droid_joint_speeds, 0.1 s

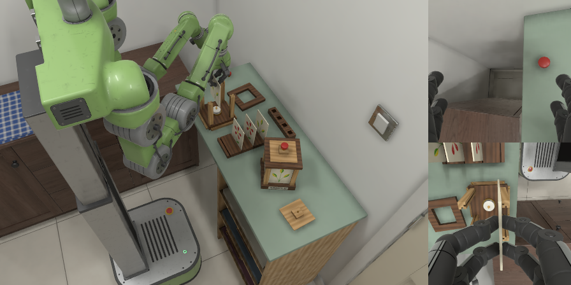R joints -39 1 83 36 121 156 -25, 430 128 283, -2 14 -99, -100 -1 2, 0, tips 18 -5 145, 18 7 146, -18 7 145, -18 -5 146. L joints 29 -8 43 80 27 -96 88, 546 467 163, 48 31 -82, 5 -94 -32, 126, tips 18 74 147, 18 -74 147, -18 -74 147, -18 74 147. Torso joints 832. Base. Camera 45 -779 1188, 23 56 -80, 92 -39 -1

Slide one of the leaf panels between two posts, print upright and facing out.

[-0.36, 0.48, -0.25, -0.31, 0.21, -0.30, 0.58, 1.00, 0.000, 0.000, 0.000, 0.000, 0.000, 0.000, 0.000, 0.000, 0.000, 0.000, 0.000, 0.000, -0.01, 0.02, 0.02, 0.04, 0.04, -0.10, 0.04, 0.00, 0.000, 0.000, 0.000, 0.000, 0.000, 0.000, 0.000, 0.000, 0.000, 0.000, 0.000, 0.000, -0.025, 0.000, 0.000, 0.00]
